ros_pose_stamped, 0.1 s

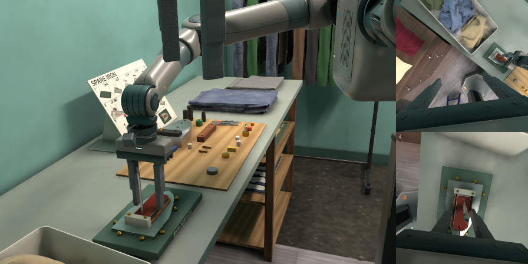R 606 166 63, 1 3 -100, 97 -26 0, 52. L 444 480 470, 0 0 -100, 50 -86 0, 128. Base. Camera 376 1002 565, 11 -93 -35, -99 -10 -4
right_pose: {position: {x: 0.6057, y: 0.1664, z: 0.0632}, orientation: {x: -0.794, y: -0.607, z: -0.011, w: 0.008}}
right_gripper: {position: 0.0521}
left_pose: {position: {x: 0.4439, y: 0.4802, z: 0.4699}, orientation: {x: 0.966, y: 0.260, z: -0.001, w: 0.001}}
left_gripper: {position: 0.1280}
base: {forward: 0.0000, left: 0.0000, turn_left: 0.000}

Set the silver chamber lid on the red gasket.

right_pose: {position: {x: 0.6059, y: 0.1659, z: 0.1050}, orientation: {x: -0.794, y: -0.607, z: -0.012, w: 0.008}}
left_pose: {position: {x: 0.4437, y: 0.4800, z: 0.4700}, orientation: {x: 0.966, y: 0.260, z: -0.001, w: 0.001}}
base: {forward: -0.0002, left: -0.0002, turn_left: 0.000}
